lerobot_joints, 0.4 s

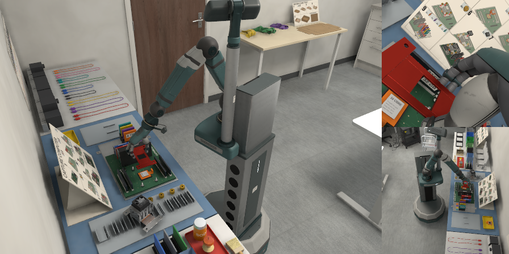R joints -70 18 122 2 -3, 220 482 136, 3 -1 -100, 30 95 0, 50, tips 16 13 124, 24 78 125, 7 78 125. Torso joints 602. Base. Camera -748 1117 1064, 58 -59 -57, -72 -70 -1
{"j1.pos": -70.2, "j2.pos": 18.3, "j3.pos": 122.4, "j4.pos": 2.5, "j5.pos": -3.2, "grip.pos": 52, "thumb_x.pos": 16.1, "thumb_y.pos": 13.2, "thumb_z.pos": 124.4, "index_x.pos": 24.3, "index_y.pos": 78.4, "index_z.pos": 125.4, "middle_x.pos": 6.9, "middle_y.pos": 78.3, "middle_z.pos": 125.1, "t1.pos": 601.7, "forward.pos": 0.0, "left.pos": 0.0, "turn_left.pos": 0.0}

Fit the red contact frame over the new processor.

{"j1.pos": -71.3, "j2.pos": 28.1, "j3.pos": 123.3, "j4.pos": -8.2, "j5.pos": -2.8, "grip.pos": 37, "thumb_x.pos": 18.1, "thumb_y.pos": 40.4, "thumb_z.pos": 119.2, "index_x.pos": 22.9, "index_y.pos": 64.4, "index_z.pos": 123.3, "middle_x.pos": 6.3, "middle_y.pos": 64.7, "middle_z.pos": 121.5, "t1.pos": 601.9, "forward.pos": 0.0, "left.pos": 0.0, "turn_left.pos": 0.0}
